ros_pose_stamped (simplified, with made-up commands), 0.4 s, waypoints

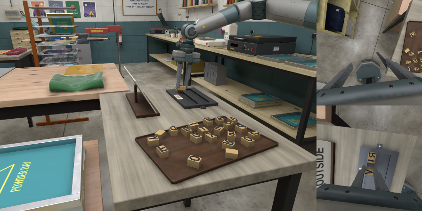R 259 -857 56, 11 -4 -99, -91 39 -12, 31. L 565 -98 219, 0 0 -100, 0 -100 0, 128. Base. Camera 1047 -86 361, -59 -72 -35, -77 64 -1
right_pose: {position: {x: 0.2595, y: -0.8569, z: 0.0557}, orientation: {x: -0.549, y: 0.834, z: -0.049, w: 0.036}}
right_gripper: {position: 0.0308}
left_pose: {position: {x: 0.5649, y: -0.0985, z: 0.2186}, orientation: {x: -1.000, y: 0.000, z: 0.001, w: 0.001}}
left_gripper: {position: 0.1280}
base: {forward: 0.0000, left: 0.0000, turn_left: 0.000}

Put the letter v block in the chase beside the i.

right_pose: {position: {x: 0.2585, y: -0.8581, z: 0.0525}, orientation: {x: -0.547, y: 0.835, z: -0.049, w: 0.032}}
right_gripper: {position: 0.0008}
left_pose: {position: {x: 0.5649, y: -0.0985, z: 0.2187}, orientation: {x: -1.000, y: 0.000, z: 0.001, w: 0.001}}
